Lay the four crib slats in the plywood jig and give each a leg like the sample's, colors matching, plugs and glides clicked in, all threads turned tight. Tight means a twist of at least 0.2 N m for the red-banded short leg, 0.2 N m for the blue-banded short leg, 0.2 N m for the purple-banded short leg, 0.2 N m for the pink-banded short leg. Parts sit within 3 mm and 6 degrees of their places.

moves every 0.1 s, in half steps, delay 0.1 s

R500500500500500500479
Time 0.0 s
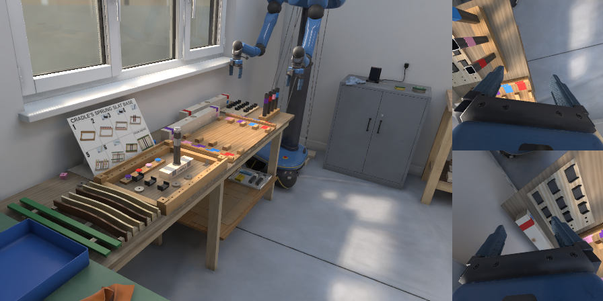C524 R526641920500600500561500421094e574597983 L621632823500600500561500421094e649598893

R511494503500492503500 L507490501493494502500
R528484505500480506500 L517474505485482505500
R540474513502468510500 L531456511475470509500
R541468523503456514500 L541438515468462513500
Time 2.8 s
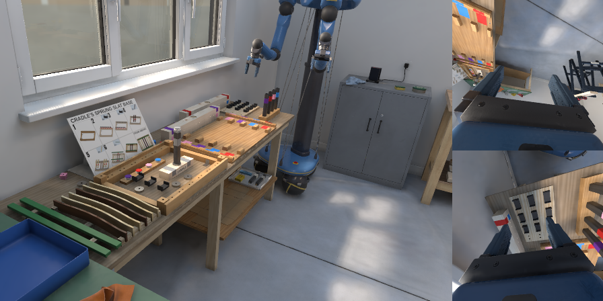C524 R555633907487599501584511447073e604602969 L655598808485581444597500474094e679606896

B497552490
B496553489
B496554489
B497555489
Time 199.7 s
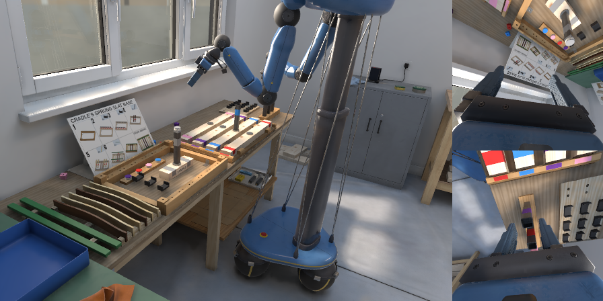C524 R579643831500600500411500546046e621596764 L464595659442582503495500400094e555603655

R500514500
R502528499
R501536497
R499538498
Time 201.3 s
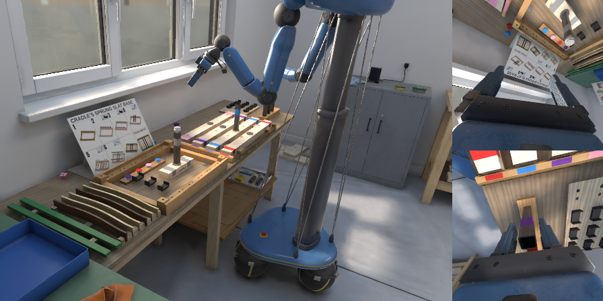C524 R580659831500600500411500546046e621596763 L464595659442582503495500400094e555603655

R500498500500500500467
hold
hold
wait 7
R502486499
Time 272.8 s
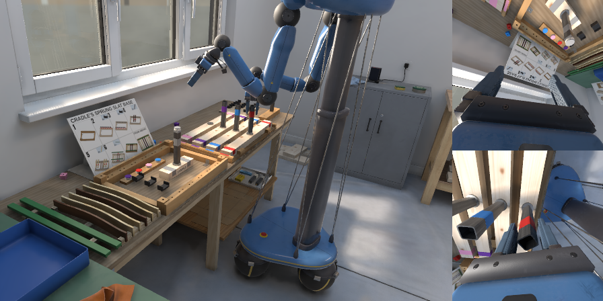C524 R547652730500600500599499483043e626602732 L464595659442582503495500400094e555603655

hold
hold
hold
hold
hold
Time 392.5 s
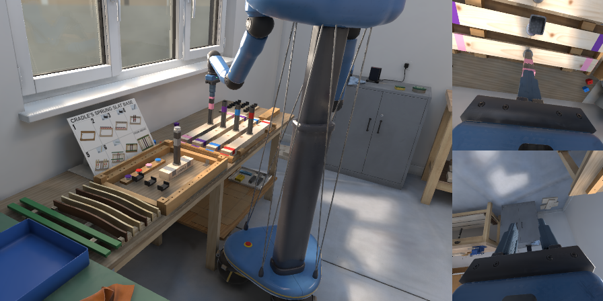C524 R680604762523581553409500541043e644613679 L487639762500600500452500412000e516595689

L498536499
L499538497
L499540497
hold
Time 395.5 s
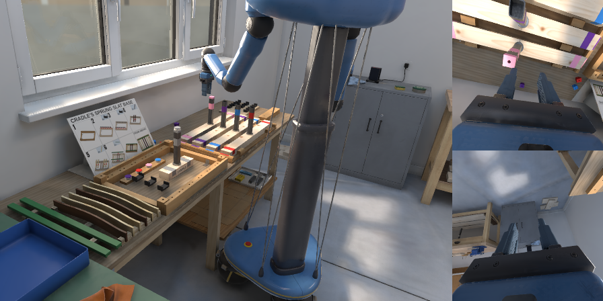C524 R680604763523581553409500541043e644613679 L477635752500600501460501408044e512598683

L426550422499480502500
L430554424499480502500
L430554424500482500500
L429554422498482499500
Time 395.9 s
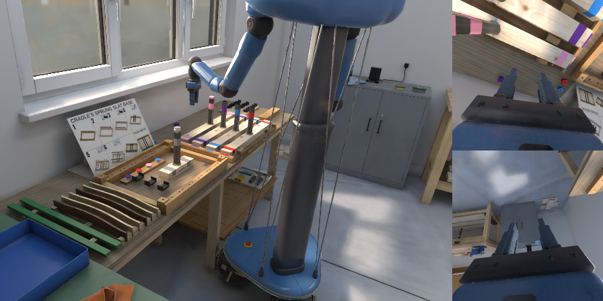C524 R680604763523581553409500541043e644613679 L460646734500600501475501403044e509602672

L429556422497482501500
L430556424499480502500
L430556424500480500500
L430556424500482500500
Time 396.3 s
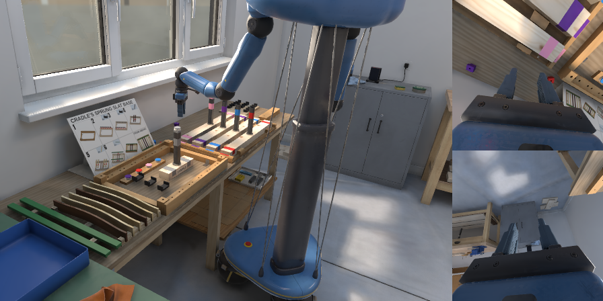C524 R680604763523581553409500541043e644613679 L445659717501600500489500401044e505603665

L432558425499482502500
L437562428499482502500
L446564440499486502500
L457564453499488502500
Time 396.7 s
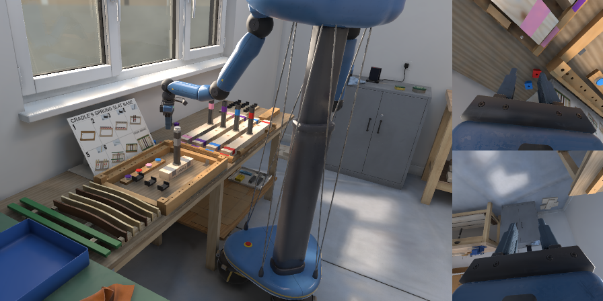C524 R680604763523581553409500540043e644613679 L430672701501600500503500400044e497602661

L474552472
L492536489
L500518500
hold
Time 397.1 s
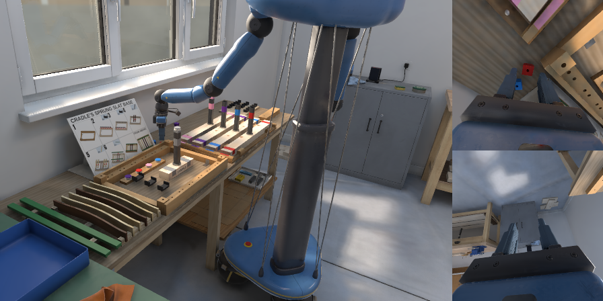C524 R680604763524581553409500541043e644613679 L424684693501600500509500400044e491598660

hold
L500500500500498500500
hold
L500500500500500500500
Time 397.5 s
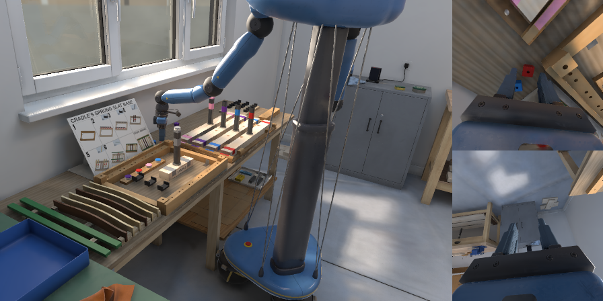C524 R680604763523581553409500541043e644613679 L424685694500600500509500400044e490598661

L500498500
hold
hold
hold
L500516500
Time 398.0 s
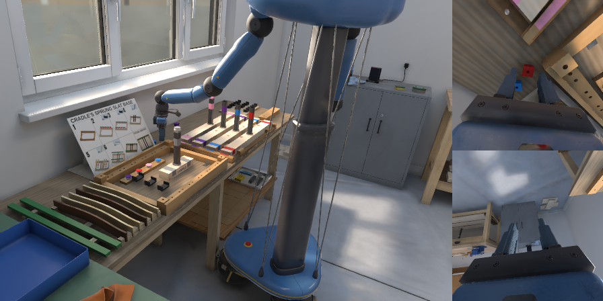C524 R680604763524581553409500541043e644613679 L424685694500600500509500400044e490598661

L499530497
L499534497
L498530499
L500516500
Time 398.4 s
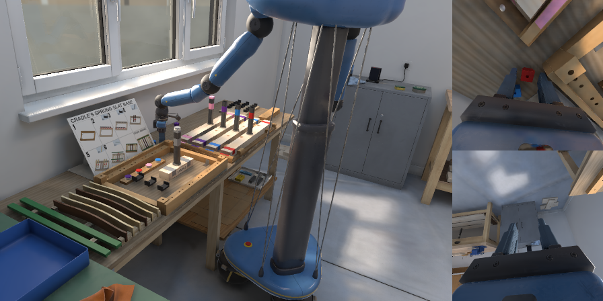C524 R680604763524581553409500541043e644613679 L424690693501600500509500400044e487595662

hold
hold
L500498500500500500460
L500500500500500500460
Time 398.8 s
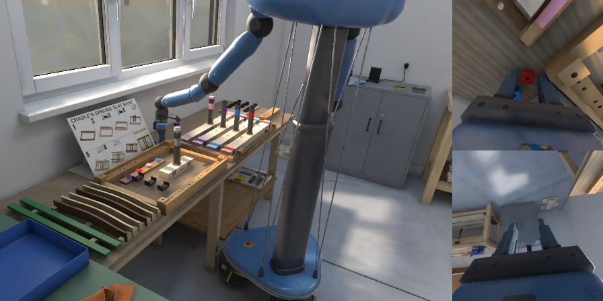C524 R680604763524581553409500541043e644613679 L424692693500600500509500400044e486594663

L500500500500500500460
hold
hold
L500498500500500500470
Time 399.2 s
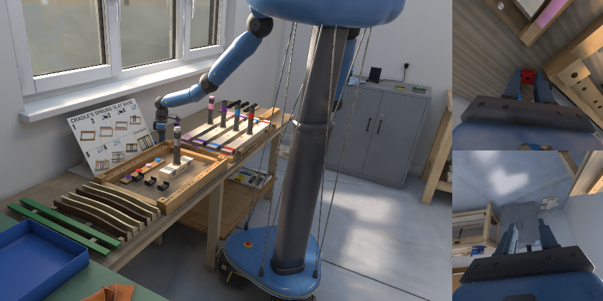C524 R680604763524581553409500541043e644613679 L423692693501600500509500400026e486594663

hold
hold
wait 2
L500494500
L502486501
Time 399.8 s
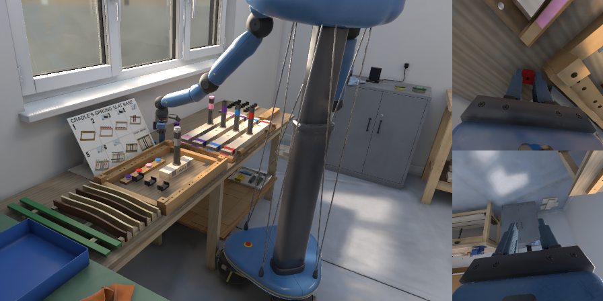C524 R680604763524581553409500541043e644613679 L423692693501600500509500400025e486594663

L512474516500506500500
L524462531500512500500
L543454538500520500500
L562450541501526498500
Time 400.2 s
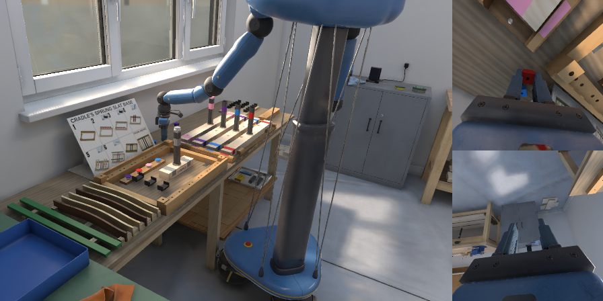C524 R680604763524581553409500541043e644613679 L427685698500600500503500400025e491598662

L579450544501532498500
L592450544500538500500
L604454544500540500500
L609458542501542498500
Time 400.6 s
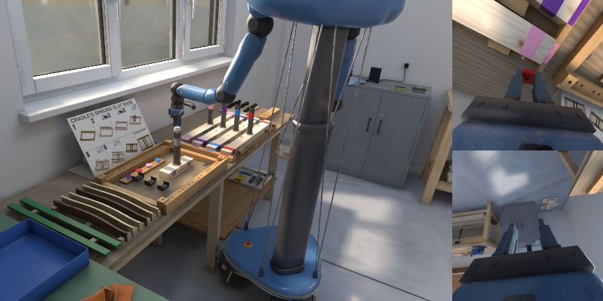C524 R680604763524581553409500541043e644613679 L445674708500600500477500403025e506606660

L612462542499544497500
L613464540499546497500
L613466540501546498500
L613466540501546498500
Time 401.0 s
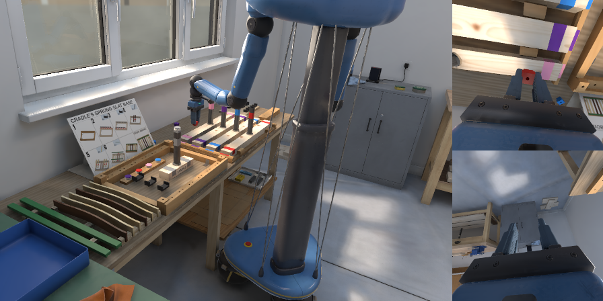C524 R680604763524581553409500541043e644613679 L470665717500600500446500416025e520610656

L613466540501546498500
L612468537501546498500
L604470535501542498500
L592474533499536497500
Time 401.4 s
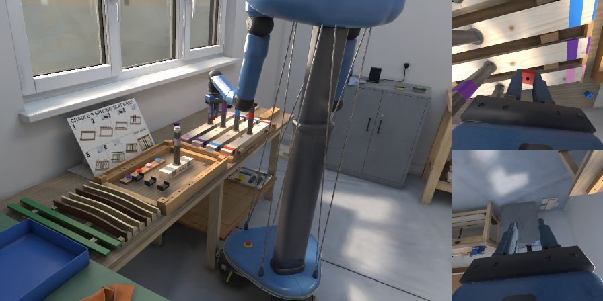C524 R680604763524581553409500541043e644613679 L494658725500600500421500439025e528612654

L569480524499528497500
L546488516501518498500
L520494509501510498500
L505498503
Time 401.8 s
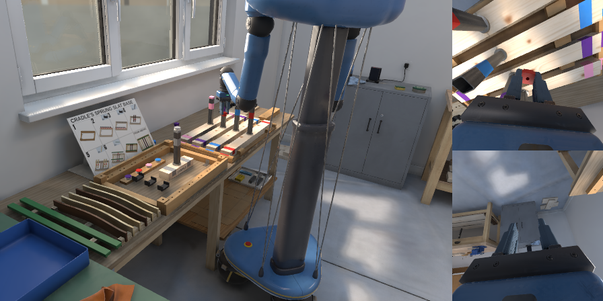C524 R680604763524581553409500541043e644613679 L508654730501600500411501455025e531612655

hold
hold
B499501501
B496506510
B489514527
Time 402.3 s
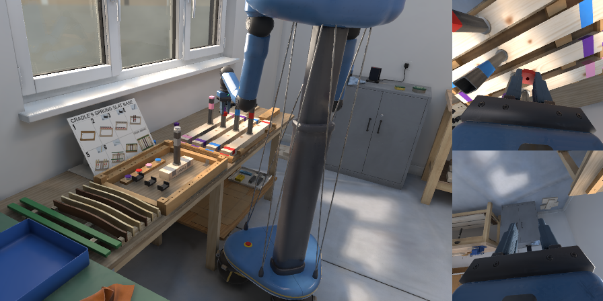C524 R680604763523581553409500540043e644613679 L508654730502600500411501455025e531612655

B482523544
B476529555
B475531560
B476529557
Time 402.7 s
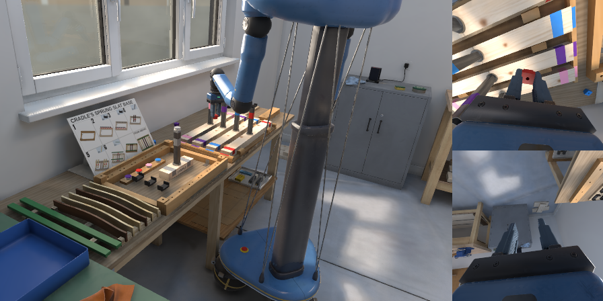C524 R663605764518582555405500531043e632613675 L494654715501600499415500447025e522612638

B481524546
B487515530
B495505513
hold
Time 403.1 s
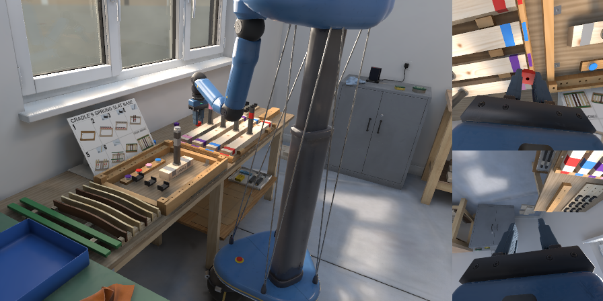C524 R630603757509581558401500515043e618613668 L472654680502600501425502434025e515612616

hold
hold
hold
hold
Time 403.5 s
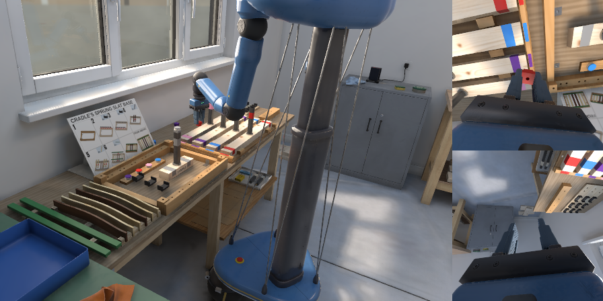C524 R631605760508582557401500515043e618613669 L474654683501600500426501433025e515612616

hold
hold
hold
hold
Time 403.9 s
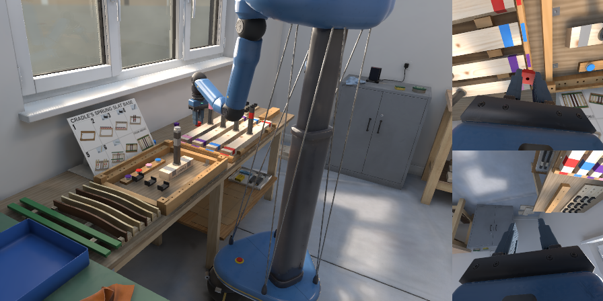C524 R630604758509581558401500515043e617613669 L473654681502600501426502433025e515612615

L519492513500508500500
L541482526500518500500
L565474545500530500500
L585470559501540499500
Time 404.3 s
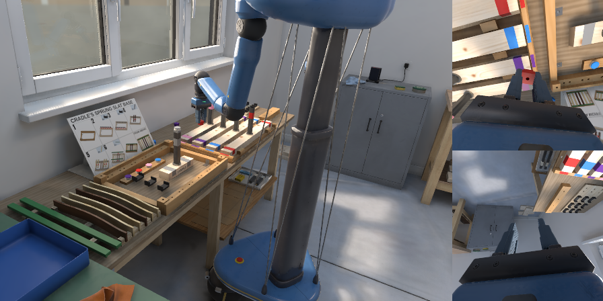C524 R630604759509581557401500515043e618613669 L476653684501600500423501437025e516611617

L595472568501544499500
L598476574503546500500
L598478574503546500500
L598476571503546500500
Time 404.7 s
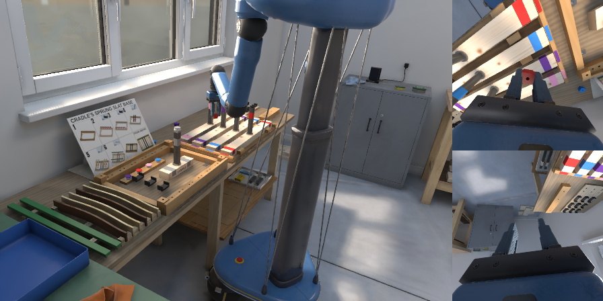C524 R630604759509581557401500515043e618613669 L495647697501600501407501463025e518610625

L598474568503546500500
L598472568503546500500
L598468568501546501500
L598466566501546501500
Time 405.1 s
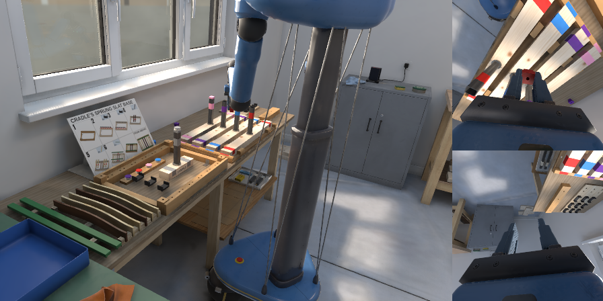C524 R630604759509581557401500515043e618613669 L519641714500600502400500502025e523606637

L594466561500544500500
L585468553497540500500
L568478536497532500500
L550490518497524500500
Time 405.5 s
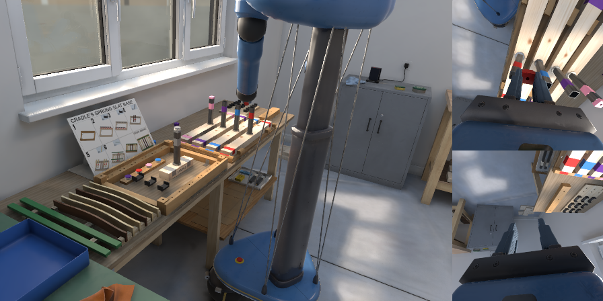C524 R630604759509581557401500515043e618613669 L540634728500600501406500535025e531598651

L527506507499514499500
L510520501
L500516500500500500500
hold
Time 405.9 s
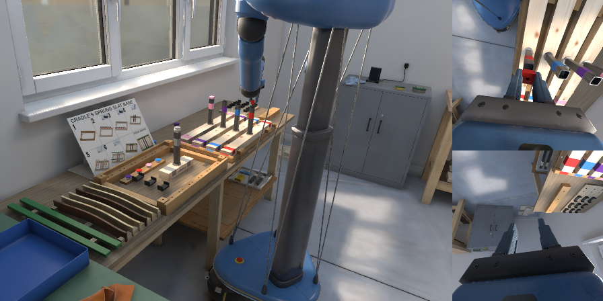C524 R630604759509581557401500515043e618613669 L547635731500600499411500546025e534595655

hold
hold
hold
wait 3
L497508494
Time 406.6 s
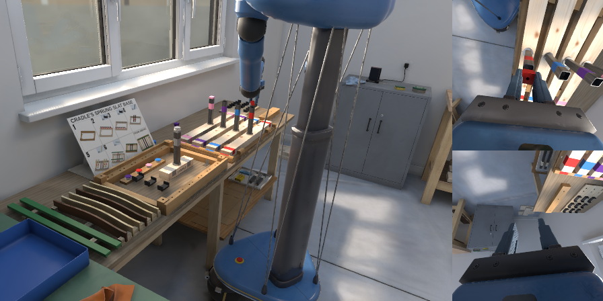C524 R630604759509581557401500515043e618613669 L547635731500600499411500545025e534595654

L496516493500502500500
L497520494
L499518499
L500520500
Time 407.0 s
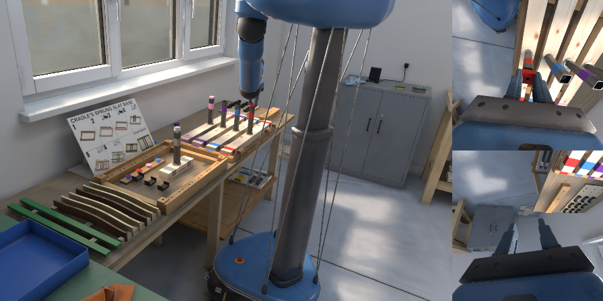C524 R630604759509581557401500515043e618613669 L547638730500600499411500546025e534596653

L500522500
L500520500
L499526499
L499534499
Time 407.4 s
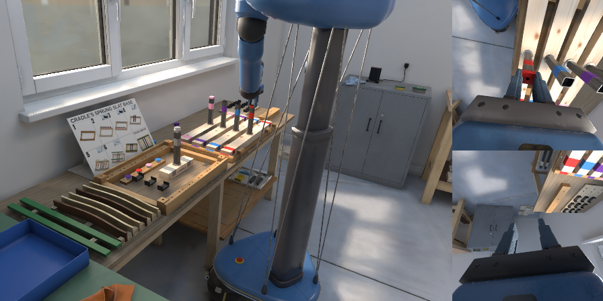C524 R630604759509581558401500515043e618613669 L547641730500600499411500546025e534596653

L499542499
hold
hold
hold
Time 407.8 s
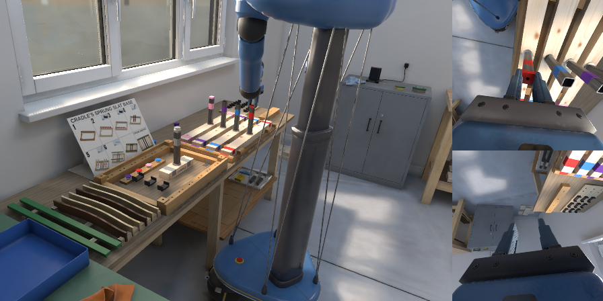C524 R630604758508581558401500515043e618613668 L547641730500600500411499546025e534596653

hold
L499530499
L499518499
L500506500
L500498500
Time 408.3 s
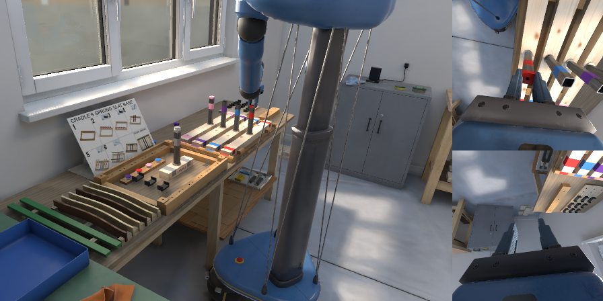C524 R630604758509581558401500515043e618613669 L547641730500600500411500546025e534597653

L500496500
hold
L501496499
hold
hold
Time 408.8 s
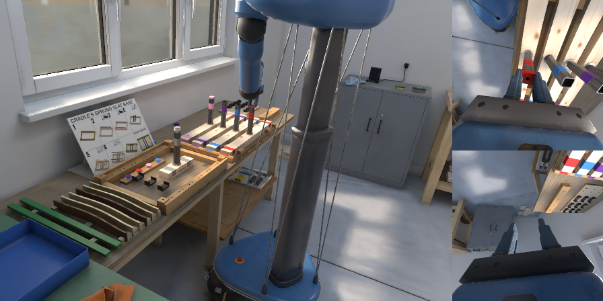C524 R630604759509581557401500515043e618613669 L546641730500600500411500546025e534597652

hold
L500496500500500500513
hold
hold
hold
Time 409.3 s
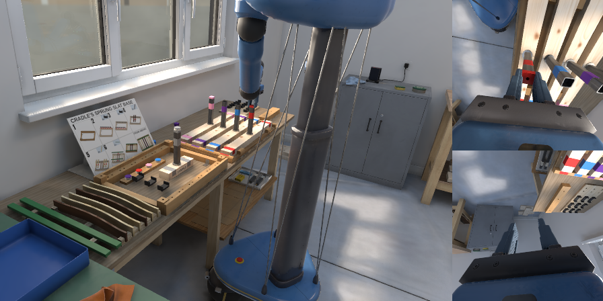C524 R630604759509581557401500515043e618613669 L547641730500600500411500546025e534597652

L500500497
hold
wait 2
L500486500
L497474497500500500510
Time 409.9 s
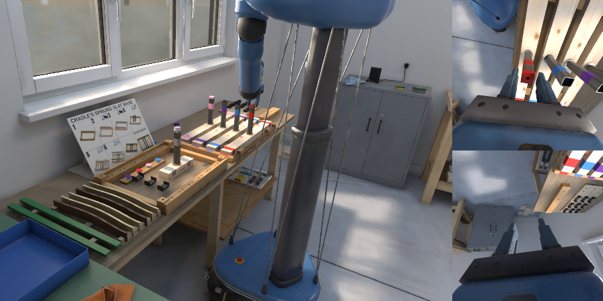C524 R630604759509581557401500515043e618613669 L547641730500600500411500546038e534597652

L490474485501496499500
L478482468504492499500
L457500449506486497500
L437516436506478497500
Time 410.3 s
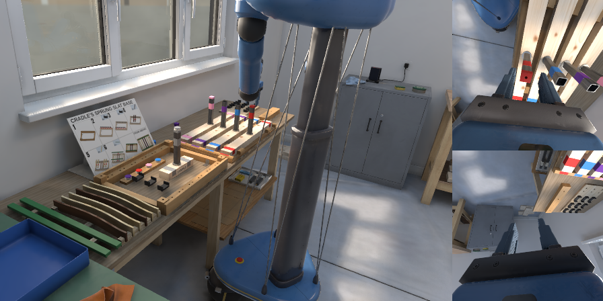C524 R630604759508581557401500515043e618613669 L544636726500600501410500543048e532599649

L422524426504474499500
L413528423503474497500
L410528423501472499500
L409526424499472499500
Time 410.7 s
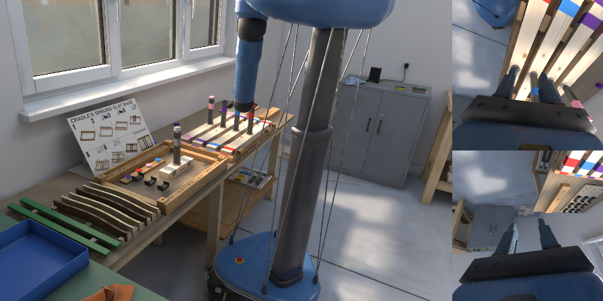C524 R630604759508581557401500515043e618613669 L528640711502600505404501526048e525608632

L407524423497472500500
L409522422497472500500
L410520423497470500500
L407518423496470499500
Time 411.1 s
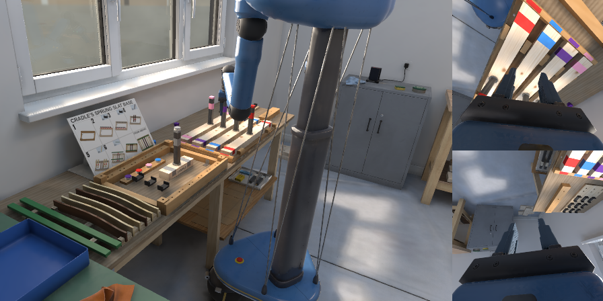C524 R630604759508581557401500515043e618613669 L507646693502600505400502505048e522612616

L406518425496472499500
L406520425497472500500
L406520425497470500500
L406518425497470500500
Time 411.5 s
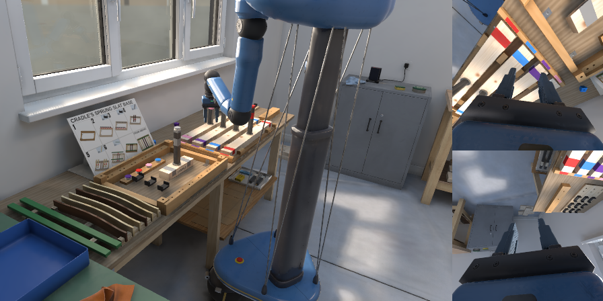C524 R630604759508581557401500515043e618613669 L487650676503600504402503482048e522613606

L406518425497470500500
L405518423496470501500
L405520423494470500500
L405520423494470500500
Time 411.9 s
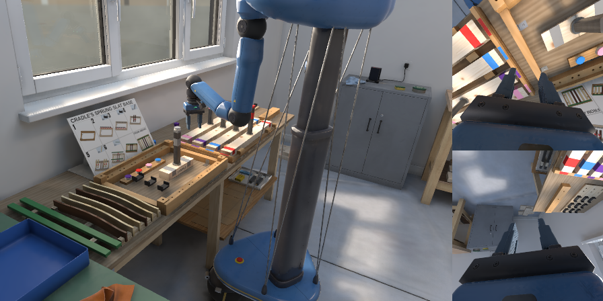C524 R630604759508581557401500515043e618613669 L469653661503600503407504462048e521613604

L405522423496470501500
L406524422497470500500
L409526422497472500500
L410530420497472503500
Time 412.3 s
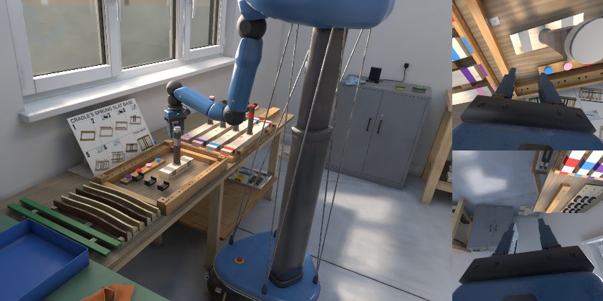C524 R630604759508581557401500515043e618613669 L446659642504600501420504440048e514613606

L412536419497470503500
L413540420497470503500
L417548422497472503500
L422554426497472503500
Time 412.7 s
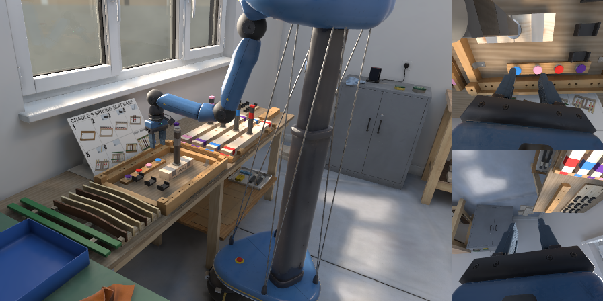C524 R630604759508581557401500515043e618613669 L427667624503600501436503423048e503611606

L432558436499476504500
L444558448499482504500
L466548469497488503500
L483536489
